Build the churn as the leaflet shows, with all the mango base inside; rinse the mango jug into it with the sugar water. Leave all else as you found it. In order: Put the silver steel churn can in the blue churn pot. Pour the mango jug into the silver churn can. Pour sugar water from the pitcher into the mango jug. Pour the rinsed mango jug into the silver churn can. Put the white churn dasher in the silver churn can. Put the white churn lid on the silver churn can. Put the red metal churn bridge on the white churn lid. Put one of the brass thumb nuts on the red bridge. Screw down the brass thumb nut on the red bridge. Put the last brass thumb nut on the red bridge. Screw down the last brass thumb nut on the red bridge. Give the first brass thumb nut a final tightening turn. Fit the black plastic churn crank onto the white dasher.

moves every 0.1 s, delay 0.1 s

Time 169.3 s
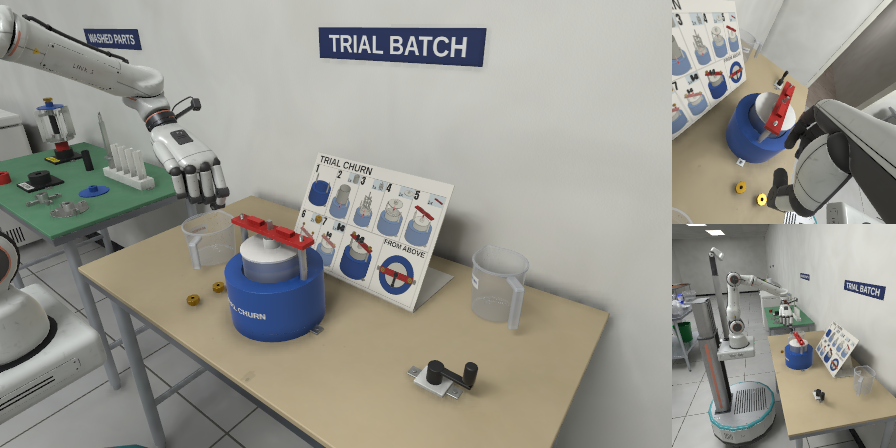C526 R422608482501600501570500429022t523536654i524597657m509562605r486557594l470555585e353505418

R495539501500517501500
R497542501500516501500
R499543499500515501500
R500542499501514501500
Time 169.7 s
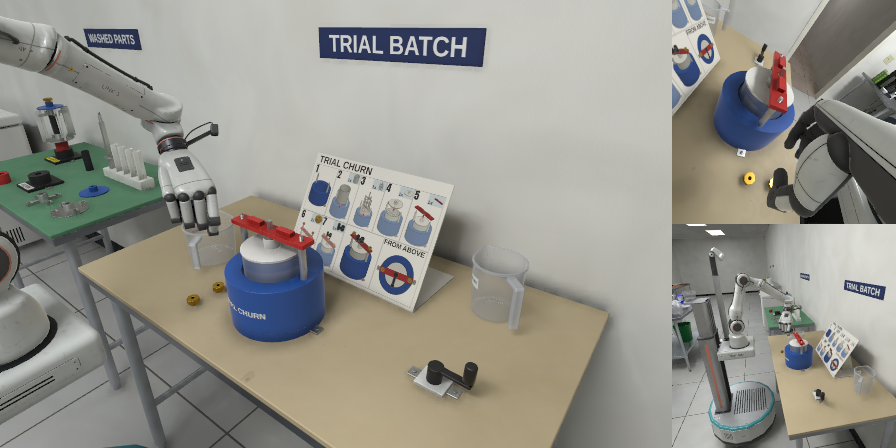C526 R420626483501600499549499413022t523536654i524597657m509562605r486557594l470555585e360509433

R500543498501514500500
R500542499501514500500
R500541499501513500500
R500529499500509500500
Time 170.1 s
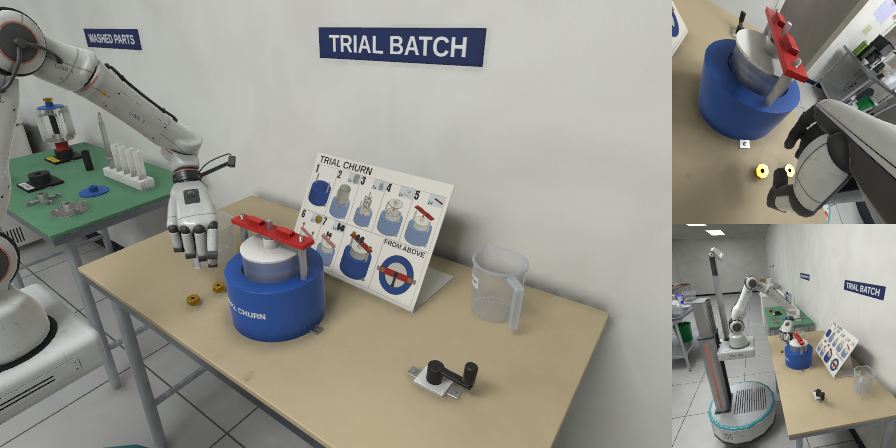C526 R420646483501600499529499404022t523536654i524597657m509562605r486557594l470555585e368516446

R499513498500504501500
R499501499501501501500
hold
hold
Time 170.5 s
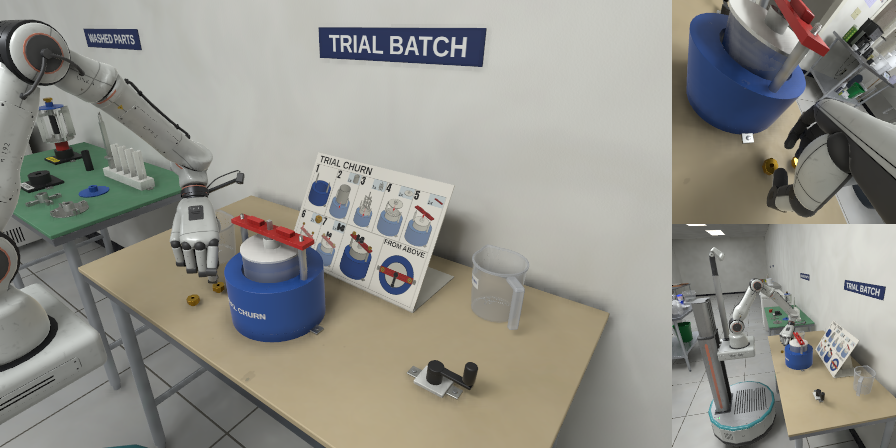C526 R420651483500600499522499403022t523536654i524597657m509562605r486557594l470555585e370518448

R500499499
hold
R501499499
hold
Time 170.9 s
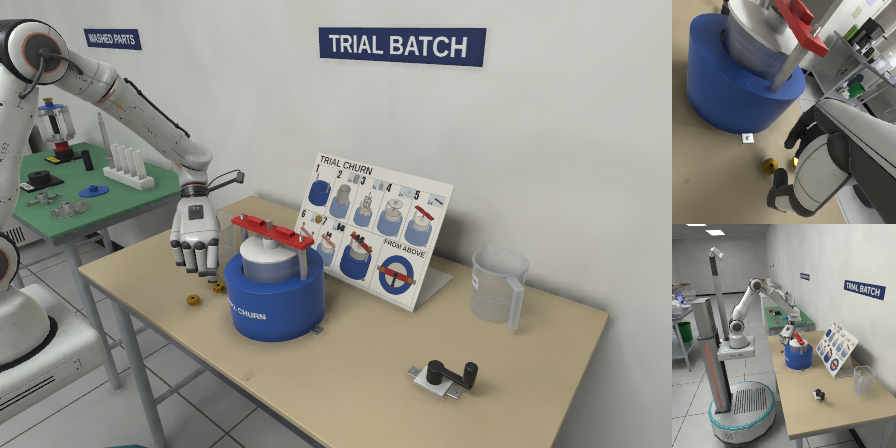C526 R420651483500600500523500403022t523536654i524597657m509562605r486557594l470555585e370518448

hold
hold
R499512499500499500500
R499524499501498500500
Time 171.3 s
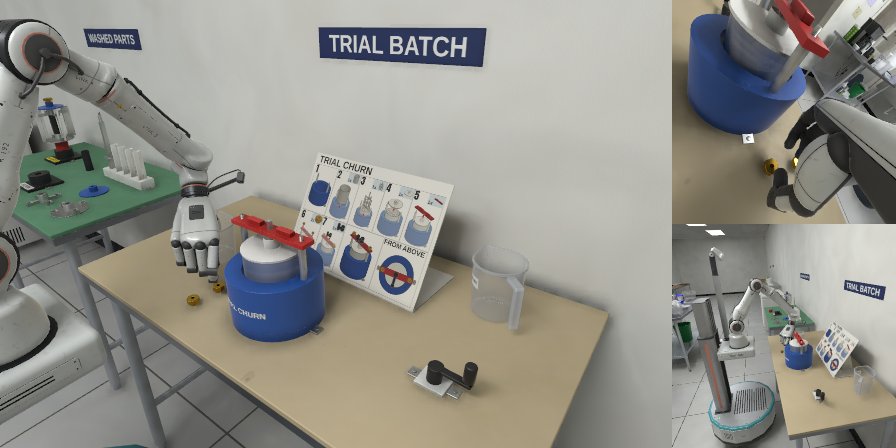C526 R420652483500600500523500403022t523536654i524597657m509562605r486557594l470555585e371519449

R499526499
R499519499
R499510498
hold
